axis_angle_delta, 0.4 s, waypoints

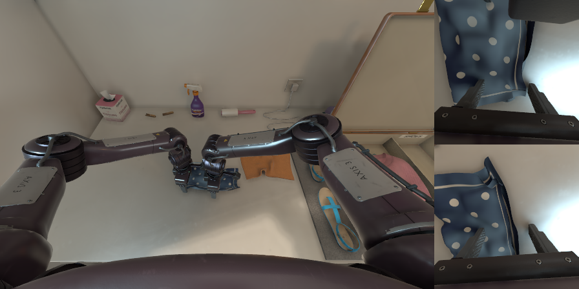R 440 10 14, -2 0 -100, -99 14 2, 77. L 466 141 15, -3 0 -100, -99 14 3, 77. Base. Head 0 52. Camera 131 1 725, 62 0 -79, 0 -100 0

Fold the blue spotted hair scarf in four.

right position: -0.5 0.1 -0.1; rotation: -0.04 1.00 -0.06 0.6; gripper: 7.8
left position: -0.4 0.1 0.0; rotation: 0.27 0.96 0.01 0.5; gripper: 7.8
base: 0.0 0.0 0.0
head: 0.1 0.0
